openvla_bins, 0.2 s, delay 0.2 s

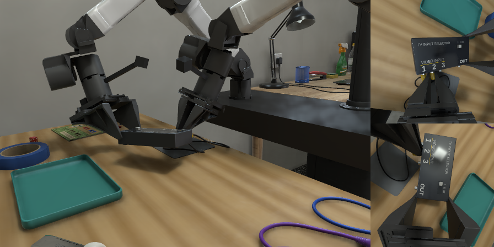R -123 18 638, 35 93 -8, -44 9 -89, 69. L -11 17 626, -40 91 7, -82 -39 41, 10. Camera 243, -4 -96 -26

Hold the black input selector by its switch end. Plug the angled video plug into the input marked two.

128 129 128 127 128 128 202 128 129 128 129 128 130 0
